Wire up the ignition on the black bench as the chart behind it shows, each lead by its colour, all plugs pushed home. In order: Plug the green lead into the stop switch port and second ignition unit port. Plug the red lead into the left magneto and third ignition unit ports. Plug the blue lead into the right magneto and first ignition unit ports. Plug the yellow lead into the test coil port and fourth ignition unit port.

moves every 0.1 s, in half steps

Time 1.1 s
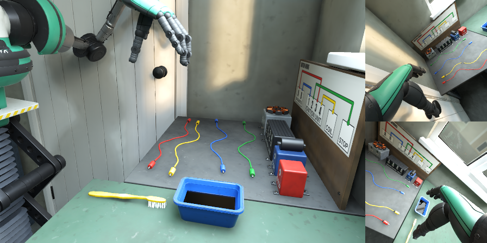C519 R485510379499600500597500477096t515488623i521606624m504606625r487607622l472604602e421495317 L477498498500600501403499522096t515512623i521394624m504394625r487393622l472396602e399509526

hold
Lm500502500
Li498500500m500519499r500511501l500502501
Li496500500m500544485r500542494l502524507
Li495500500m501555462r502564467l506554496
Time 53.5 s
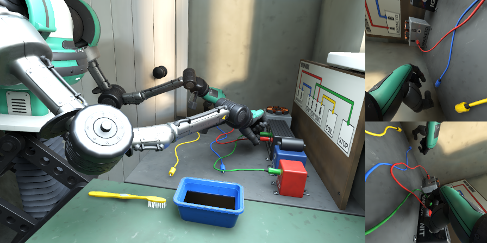C519 R560574422560579514521468592000t517537607i519556608m506543574r490540566l479539560e464541339 L535575494509574566401500514014t517474607i517433608m506457574r490460566l478461560e428558486

Rt500502500i500495499
Rt500504500i500495499
Rt500505499i500499499
Rt500504497i501495497l500500499
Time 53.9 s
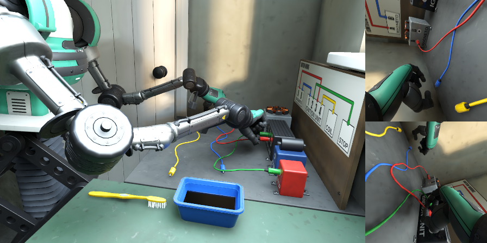C519 R560574422560579514521468592000t517538608i519553609m506543574r490540566l479539560e464541339 L535575494509574566401500514014t517474607i517433608m506457574r490460566l478461560e428558486

Rt502513492i503487491m500500497r500500498l500500498
R504500502t503520486i505480485r500500497l501500497
R506498502t503522484i505478483m500500497
R509498499i505479483m500500497r500500497l501501497
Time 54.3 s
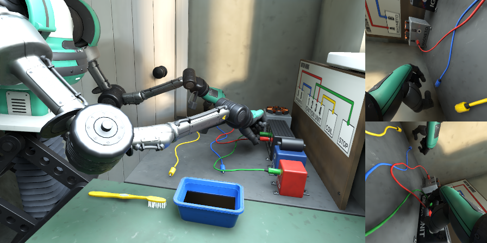C519 R560574422560579514521468592000t518538607i519552609m506543571r490540564l479539557e464541339 L535575494509574566401500514014t517474607i517433608m506457574r490460566l478461560e428558486

R514496497m500500497r500500497
R520498493m500500497l500500498
R524496490t503520486i505481485m500500497r500500497l500500498
R524498489t502517489i504483488m500500497l500500498
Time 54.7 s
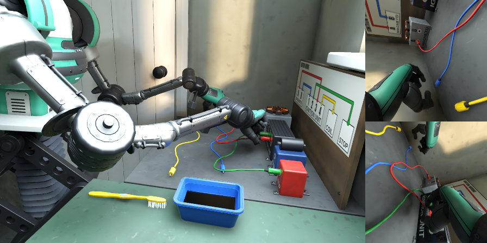C519 R561574423560579514521468592000t518539606i519551607m506544568r490540560l479540555e465540340 L534574494509574566401500514014t517474607i517433608m506457574r490460566l478461560e428558486

R525498487501502498500t502515492i503486491m500500497r500501498l500501498
Rt501512494i502488493m500501498
R524498489t501509496i502491495m500501500r500502500
Rt500506498i501494497m500500502l500500501
Rt499504499i500496499m500499503r500500502l500499502
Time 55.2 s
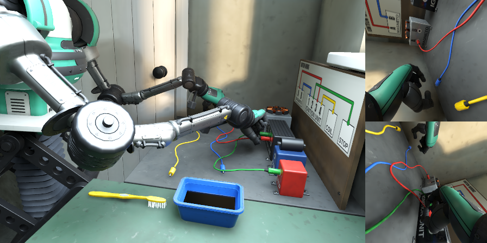C519 R561574423560579514521467592000t518538605i519551607m506544566r490542559l479541553e465540340 L534574495510574566401500514014t517474607i517433608m506457574r490460566l478461560e428558486

R525498487t500505499m500499504r500499503l500499503
R525498487
R525498487
R526498485
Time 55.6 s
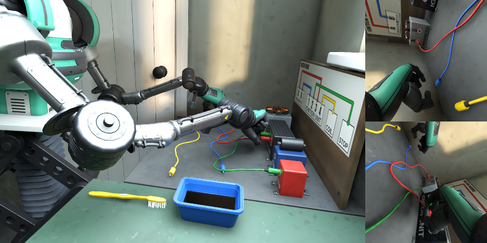C519 R562574422560579514521467592000t518538605i519551607m506543569r490541562l478540556e466540340 L534574495510574566401500514014t517474607i517433608m506457574r490460566l478461560e428558486

Rt500506499i501494498
R526498485
Rt500508498i501493497
hold
Rt500509497i502492496m500501500r500500499
hold
R523498486t500504499i501497498m500500501r500500501
R520498489t499496502i499508501m500500502r500500502l501500502
R514498493t499490503i498515502m500500505r500499503l501499503
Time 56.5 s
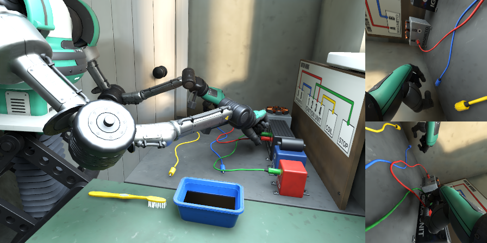C519 R562574422560579514521468592000t519538604i519552606m506544570r490541562l478540556e466540340 L534574494510574566401500514014t517474607i517433608m506457574r490460566l478461560e428558486

R507498499502500501500t498488503i497515502m500499503r500499503
R499500502t498488502i498514502m500500502r500500502l500500502
R495500507t499495500i499505500m500500501r500500502
R494496504500498500500i500500499
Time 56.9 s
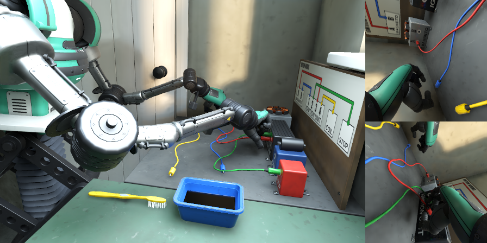C519 R563574422560579515521467592015t517526607i517569608m506543573r491540565l479539559e466540340 L535575494509574566401499515014t517474607i517433608m506457574r490460566l478461560e429558486

R494490500t500501500i500498500
R492478494500500500500
R483468493499504502500
R471462497500510504500
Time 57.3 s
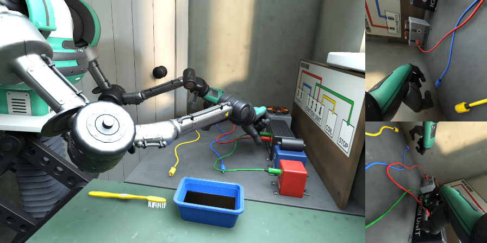C519 R561571421560579514521467592015t517526607i517568608m506543574r491540566l479539560e465540338 L535575494509574566401499514014t517474607i517433608m506457574r490460566l478461560e428558486

R459458500500518506500
R449464502501526509500
R447472502500532511500
R450486501499536513500
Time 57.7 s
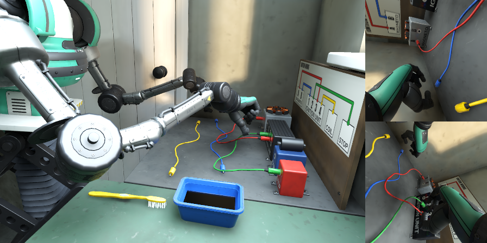C519 R551564421556582506537468587014t517526607i517568608m506543574r491540566l479539560e459545338 L535575494509574566401500514014t517474607i517433608m506457574r490460566l478461560e428558486

R454494500498538514500
R457500499498538514500
R458502497496538514500
R458506497496536514500
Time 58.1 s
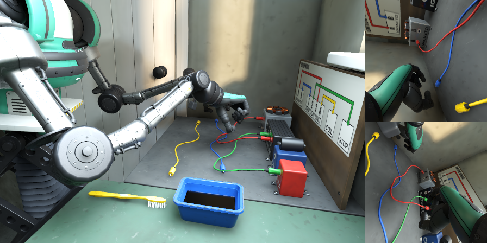C519 R543563420549587494559473576014t517526607i517568608m506543574r491540566l479539560e453551344 L535575494509574566401499514014t517474607i517433608m506457574r490460566l478461560e428558486

R460510498496536516500
R460516498496536516500
R461518499494536515500e498506530
R464524498493534517500e509498519
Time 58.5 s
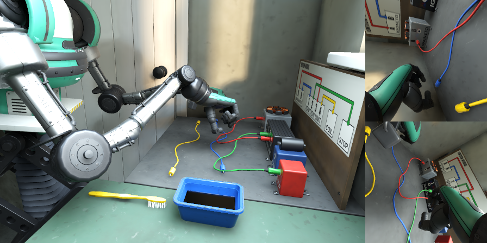C519 R533567419534592480580483557014t517526607i517568608m506543574r491540566l479539560e451554351 L535575494509574566401500514014t517474607i517433608m506457574r490460566l478461560e428558486

R468528498493534517500e517492516
R472538499495532517500e515492515
R478542500494528515500e516492513
R486536498495522511500e513492510
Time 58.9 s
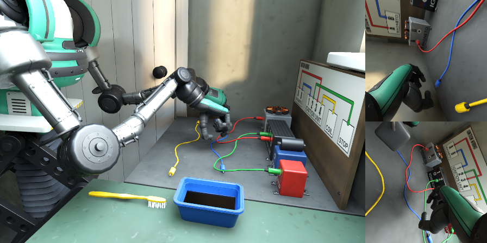C519 R527574419518594471592494538014t517526607i517568608m506543574r491540566l479539560e454553353 L535575494509574566401500514014t517474607i517433608m506457574r490460566l478461560e428558486

R492522499497514507500e511492505
R496510498e506496502
R498504499499502502500e502498501
hold
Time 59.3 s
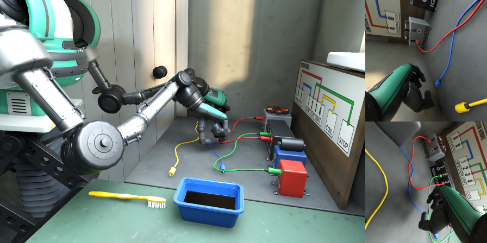C519 R526578418512594469595498532014t517526607i517568608m506543574r491540566l479539560e455552354 L535575494509574566401500514014t517474607i517433608m506457574r490460566l478461560e428558486

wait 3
R500500500
hold
hold
R502508501t501504500i501495500
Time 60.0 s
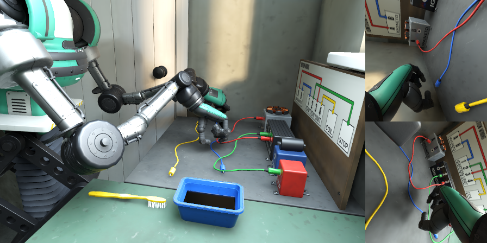C519 R526578418512594469595498532014t517526607i517568608m506543574r491540566l479539560e455552354 L535575494509574566401500514014t517474607i517433608m506457574r490460566l478461560e428558486

R502518501
R501528503502500501500i500495500
R501530503t500502500i500497500
R499526502
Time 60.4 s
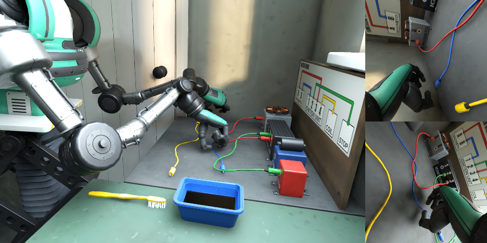C519 R526583419512594469595498532007t518531607i518562608m506543574r491540566l479539560e454553354 L535575494509574566401500514014t517474607i517433608m506457574r490460566l478461560e428558486

R500518500
R500510500t500501498i501496498m500500499r499501499l500500499
Rt500500499i500499500m499500500r499500500l500499500
Rt500501499i500498499
Rt500504499i500497499m500500498r500500498l500500498
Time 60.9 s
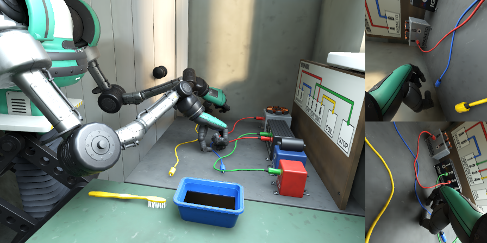C519 R526585419512594469595498532005t518532606i518560607m506543574r490540566l479539559e453553354 L535575494509574566401500514014t517474607i517433608m506457574r490460566l478461560e428558486

Rt500502500i500499501m500500501r500501500l500501500
Rt500504501i500497502
Rt500503501i500497502
Rt500503501i500496501r500500501
